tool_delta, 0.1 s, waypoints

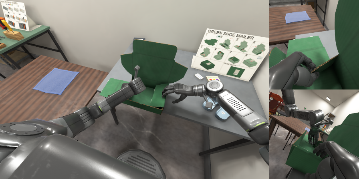R 202 541 351, -45 89 4, -84 -43 34, 63, tips 15 11 125, 21 89 125, 4 89 126, -12 89 121, -27 84 110. L -26 589 469, 32 83 45, 94 -23 -25, 0, tips 19 -43 123, 20 -56 125, 5 -56 125, -12 -46 119, -28 -53 109. Base. Head 20 51. Camera 625, -1 79 62, 100 1 0

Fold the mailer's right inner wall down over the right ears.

R502514502501501499488t500507499i500493500m500494499r500499500l500499499 L493497509499497500500t502463477i500522489m500512494r500500500l500500500 B500500500 E501499
